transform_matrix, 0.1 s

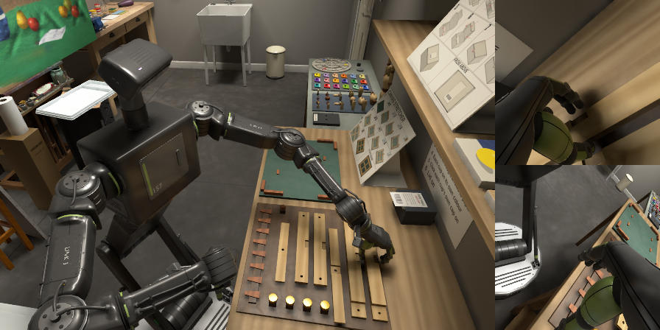R 346 -99 155, 0 1 -100, -62 78 0, 96, tips 15 -12 123, 21 106 124, 4 106 125, -13 107 122, -28 104 102. L 676 281 35, 0 0 -100, -91 -41 0, 47, tips 15 -15 124, 23 -78 125, 6 -78 125, -10 -40 66, -22 -39 60. Base. Camera 707 -465 926, -45 65 -61, 83 55 -3
right matrix: -0.781 -0.625 0.001 0.346 -0.625 0.781 0.006 -0.099 -0.005 0.004 -1.000 0.155; gripper: 0.096; thumb: 0.015 -0.012 0.123; index: 0.021 0.106 0.124; middle: 0.004 0.106 0.125; ring: -0.013 0.107 0.122; little: -0.028 0.104 0.102
left matrix: 0.409 -0.912 0.003 0.676 -0.912 -0.409 0.004 0.281 -0.003 -0.004 -1.000 0.035; gripper: 0.047; thumb: 0.015 -0.015 0.124; index: 0.023 -0.078 0.125; middle: 0.006 -0.078 0.125; ring: -0.010 -0.040 0.066; little: -0.022 -0.039 0.060
base: 0.000 0.000 0.000

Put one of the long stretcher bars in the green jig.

right matrix: -0.781 -0.625 0.000 0.347 -0.625 0.781 0.006 -0.099 -0.004 0.004 -1.000 0.154
left matrix: 0.410 -0.912 0.003 0.676 -0.912 -0.410 0.004 0.281 -0.002 -0.004 -1.000 0.029; gripper: 0.048; little: -0.021 -0.039 0.060
